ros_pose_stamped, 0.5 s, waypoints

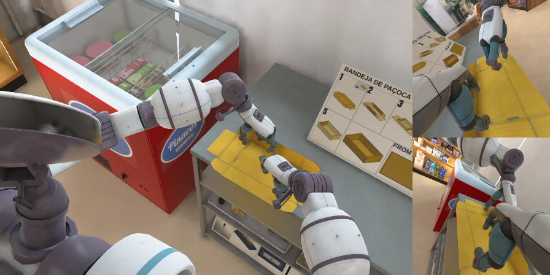R 672 -188 44, 14 17 -98, 60 77 22, 32, tips 23 21 140, 25 92 135, 9 54 93. L 781 -88 48, -1 4 -100, -12 99 4, 44, tips 20 -14 150, 21 -102 151, 8 -54 93. Base. Camera 7 -383 1122, 52 34 -78, 50 -86 -4
right_pose: {position: {x: 0.6721, y: -0.1882, z: 0.0444}, orientation: {x: 0.322, y: 0.940, z: 0.105, w: 0.038}}
right_gripper: {position: 0.0318}
right_thumb: {thumb_x: 0.0233, thumb_y: 0.0210, thumb_z: 0.1401}
right_index: {index_x: 0.0246, index_y: 0.0919, index_z: 0.1353}
right_middle: {middle_x: 0.0086, middle_y: 0.0544, middle_z: 0.0931}
left_pose: {position: {x: 0.7814, y: -0.0876, z: 0.0477}, orientation: {x: 0.060, y: -0.998, z: -0.020, w: 0.002}}
left_gripper: {position: 0.0443}
left_thumb: {thumb_x: 0.0198, thumb_y: -0.0137, thumb_z: 0.1502}
left_index: {index_x: 0.0211, index_y: -0.1024, index_z: 0.1510}
left_middle: {middle_x: 0.0084, middle_y: -0.0544, middle_z: 0.0931}
base: {forward: 0.0000, left: 0.0000, turn_left: 0.000}

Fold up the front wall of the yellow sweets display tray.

right_pose: {position: {x: 0.6493, y: -0.1815, z: 0.0417}, orientation: {x: 0.479, y: 0.857, z: 0.166, w: 0.095}}
right_gripper: {position: 0.0159}
right_thumb: {thumb_x: 0.0245, thumb_y: 0.0294, thumb_z: 0.1337}
right_index: {index_x: 0.0258, index_y: 0.0849, index_z: 0.1333}
right_middle: {middle_x: 0.0087, middle_y: 0.0545, middle_z: 0.0907}
left_pose: {position: {x: 0.7807, y: -0.0823, z: 0.0223}, orientation: {x: -0.063, y: -0.998, z: -0.002, w: 0.004}}
left_gripper: {position: 0.0439}
left_thumb: {thumb_x: 0.0204, thumb_y: -0.0143, thumb_z: 0.1506}
left_index: {index_x: 0.0210, index_y: -0.1023, index_z: 0.1511}
left_middle: {middle_x: 0.0079, middle_y: -0.0544, middle_z: 0.0927}
